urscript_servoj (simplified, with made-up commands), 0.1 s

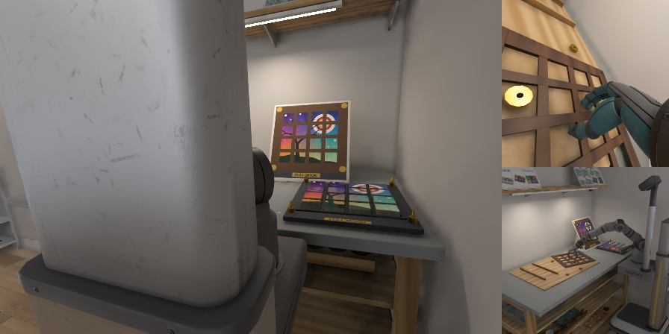R joints -53 43 -24 78 16 25 4, 542 341 20, 0 0 -100, 92 39 0, 43, tips 13 12 104, 18 67 105, 4 67 105. Torso joints 436. Base. Camera -322 -174 273, 91 36 -22, 35 -93 -6
servoj([-0.9170, 0.7588, -0.4242, 1.3697, 0.2846, 0.4370, 0.0705])
rq_move(120)
set_thumb([0.013, 0.012, 0.104])
set_index([0.018, 0.067, 0.105])
set_middle([0.004, 0.067, 0.105])
set_torso([0.436])
set_base([0.000, 0.000, 0.0000])

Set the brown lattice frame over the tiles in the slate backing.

servoj([-0.9181, 0.7582, -0.4247, 1.3724, 0.2841, 0.4363, 0.0707])
rq_move(144)
set_thumb([0.013, 0.016, 0.104])
set_index([0.018, 0.062, 0.105])
set_middle([0.004, 0.062, 0.105])
